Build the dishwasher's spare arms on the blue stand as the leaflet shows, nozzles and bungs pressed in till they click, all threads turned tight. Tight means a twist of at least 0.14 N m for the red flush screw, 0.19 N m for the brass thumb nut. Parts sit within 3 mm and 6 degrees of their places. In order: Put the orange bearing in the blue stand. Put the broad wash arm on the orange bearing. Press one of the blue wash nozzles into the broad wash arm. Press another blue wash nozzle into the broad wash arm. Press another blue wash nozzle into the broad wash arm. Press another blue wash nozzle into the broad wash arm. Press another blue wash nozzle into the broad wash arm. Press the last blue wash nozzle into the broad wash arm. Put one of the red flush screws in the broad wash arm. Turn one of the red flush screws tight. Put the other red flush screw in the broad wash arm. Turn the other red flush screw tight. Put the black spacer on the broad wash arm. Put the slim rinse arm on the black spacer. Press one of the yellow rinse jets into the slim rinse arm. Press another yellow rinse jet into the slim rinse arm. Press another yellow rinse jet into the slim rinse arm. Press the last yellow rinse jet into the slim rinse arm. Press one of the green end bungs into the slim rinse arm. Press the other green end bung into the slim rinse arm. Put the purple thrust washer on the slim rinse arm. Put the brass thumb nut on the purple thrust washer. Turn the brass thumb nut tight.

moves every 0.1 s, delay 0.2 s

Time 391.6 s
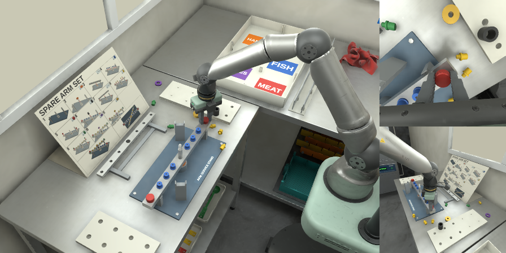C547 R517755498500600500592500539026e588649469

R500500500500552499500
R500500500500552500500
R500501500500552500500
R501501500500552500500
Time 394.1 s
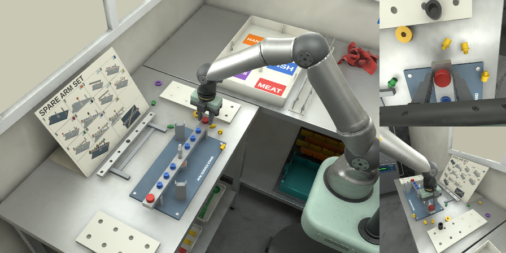C547 R517755498500600500591500459035e585648463

R500500500500447500500
R500500500500447500500e509504517
R500500500500448499500
R501500501500448500500
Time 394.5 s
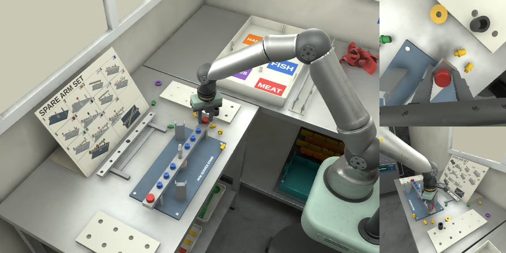C547 R517755498500600500593500537035e588648468

R500500499500448500500
R500500500500448500500
R499500500500448500500
R500500500500448500500
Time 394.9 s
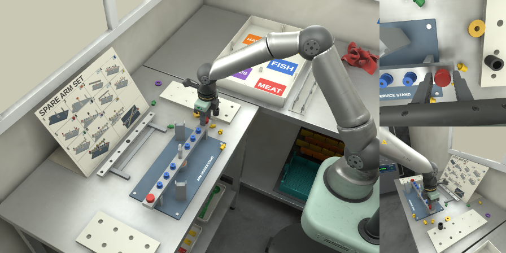C547 R517755498500600500538500593035e591650475

R500500500500447500500e508507518
R500501500500447500500
R501500501500448500500
R500500499500448500500
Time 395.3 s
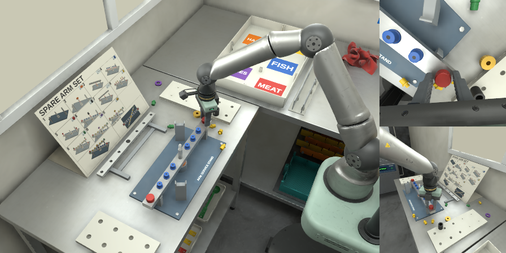C547 R517755498500600500459500591035e595653482

R500500500500448500500
R500501500500448500500
R500500500500448500500e507512517
R500500500500448500500
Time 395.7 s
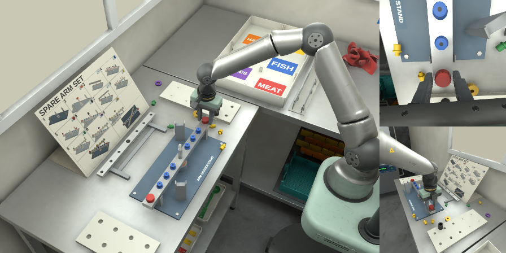C547 R517755498500600500406500534035e597656488

R500500501500448500500
R500500500500451500486
R500500500500470500500
R500500500500490500500
